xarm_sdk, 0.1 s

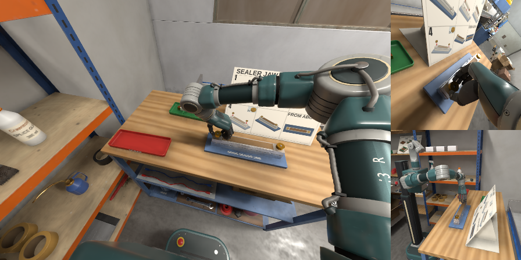R 507 0 89, 0 0 -100, 32 -95 0, 26, tips 15 28 123, 21 69 125, 4 69 125, -13 72 121, -28 74 109. Base. Camera 130 16 520, 65 14 -75, 21 -98 0
arm.set_servo_cartesian([507.0, -0.4, 88.5, -180.0, -0.2, 18.6])
arm.set_gripper_position(231)
arm.move_thumb(15.4, 27.9, 123.2)
arm.move_index(21.0, 68.8, 124.6)
arm.move_middle(3.7, 69.3, 124.6)
arm.move_ring(-12.6, 72.5, 121.3)
arm.move_little(-27.7, 74.4, 109.1)
base.move(0.0, 0.0, 0.0)

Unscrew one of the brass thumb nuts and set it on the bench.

arm.set_servo_cartesian([507.5, -2.0, 88.3, -180.0, -0.2, 18.6])
arm.set_gripper_position(332)
arm.move_thumb(14.5, 20.4, 124.6)
arm.move_index(20.9, 72.1, 125.5)
arm.move_middle(3.7, 71.8, 125.0)
arm.move_ring(-12.6, 72.5, 121.1)
arm.move_little(-27.7, 74.9, 109.1)
base.move(0.1, -0.1, 0.0)
